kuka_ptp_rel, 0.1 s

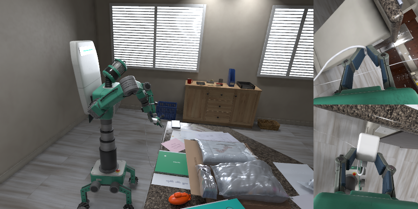R joints 134 24 58 128 -88 -63 105, 426 -125 1004, 39 -4 -92, -13 -99 -1, 40. L joints 91 37 30 96 -96 54 65, 526 167 797, 47 -88 -10, -30 -26 92, 6. Torso joints 284. Base. Camera 462 -1526 1655, 0 94 -35, 100 1 4

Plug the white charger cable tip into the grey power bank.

R: PTP_REL {A1 -1.70, A2 0.42, A3 -2.26, A4 1.28, A5 -3.41, A6 1.24, A7 2.38}
R: GRIP(30.2)
L: PTP_REL {A1 1.13, A2 0.37, A3 0.41, A4 0.38, A5 0.84, A6 -0.32, A7 2.33}
L: GRIP(0.0)
